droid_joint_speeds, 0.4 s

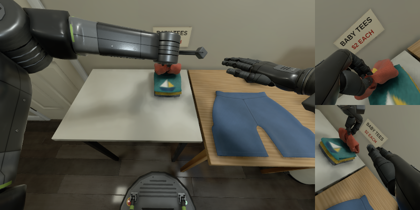R joints 147 91 -118 134 -96 49 -158, 440 -272 964, 30 16 -94, 83 44 34, 30, tips 56 104 74, 27 143 97, 4 153 102, -18 145 98, -40 123 85. L joints 123 10 -109 92 54 -67 92, 620 -47 936, 32 -2 -95, -95 7 -32, 0, tips 14 -46 122, 20 -58 126, 4 -56 125, -13 -50 122, -28 -52 110. Torso joints 167. Base. Camera 168 -1 1237, 59 1 -81, 1 -100 0

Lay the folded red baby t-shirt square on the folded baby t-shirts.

[0.00, 0.00, 0.00, 0.00, 0.00, 0.00, 0.00, 0.69, 0.000, 0.000, 0.000, 0.000, 0.000, 0.000, 0.000, 0.000, 0.000, 0.000, 0.000, 0.000, 0.000, 0.000, 0.000, -0.04, 0.02, -0.07, 0.28, -0.34, -0.16, 0.36, 1.00, 0.000, 0.000, 0.000, 0.000, 0.000, 0.000, 0.000, 0.000, 0.000, 0.000, 0.000, 0.000, 0.000, 0.000, 0.000, 0.000, 0.000, 0.000, 0.000]
